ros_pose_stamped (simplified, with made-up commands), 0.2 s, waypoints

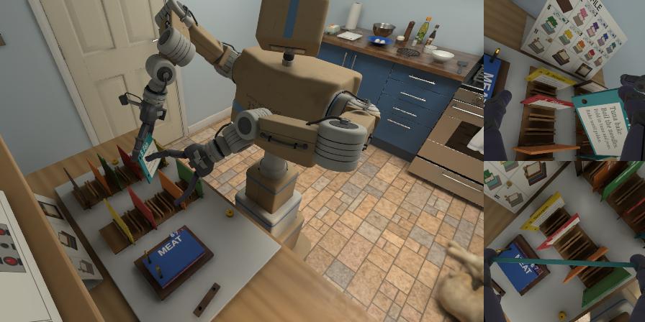R 503 -148 291, 40 -8 -91, -66 -72 -22, 126, tips 0 -84 139, 0 84 140. L 525 -4 267, 73 -46 -50, 3 -71 71, 126, tips 0 72 146, 0 -71 147. Base. Camera 743 479 786, -55 -50 -67, -70 72 4
right_pose: {position: {x: 0.5031, y: -0.1485, z: 0.2911}, orientation: {x: -0.904, y: 0.373, z: -0.204, w: 0.038}}
right_gripper: {position: 0.1261}
right_thumb: {thumb_x: 0.0000, thumb_y: -0.0844, thumb_z: 0.1394}
right_index: {index_x: 0.0000, index_y: 0.0836, index_z: 0.1398}
left_pose: {position: {x: 0.5254, y: -0.0039, z: 0.2671}, orientation: {x: 0.849, y: 0.167, z: 0.365, w: 0.344}}
left_gripper: {position: 0.1261}
left_thumb: {thumb_x: 0.0000, thumb_y: 0.0718, thumb_z: 0.1462}
left_index: {index_x: 0.0000, index_y: -0.0713, index_z: 0.1468}
base: {forward: 0.0000, left: 0.0000, turn_left: 0.000}

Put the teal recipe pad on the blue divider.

right_pose: {position: {x: 0.5065, y: -0.1591, z: 0.3117}, orientation: {x: -0.839, y: 0.523, z: -0.141, w: 0.054}}
right_thumb: {thumb_x: 0.0000, thumb_y: -0.0789, thumb_z: 0.1421}
right_index: {index_x: 0.0000, index_y: 0.0756, index_z: 0.1434}
left_pose: {position: {x: 0.4798, y: -0.0963, z: 0.2810}, orientation: {x: 0.758, y: 0.226, z: 0.396, w: 0.466}}
left_index: {index_x: 0.0000, index_y: -0.0712, index_z: 0.1469}
base: {forward: 0.0001, left: 0.0005, turn_left: 0.001}
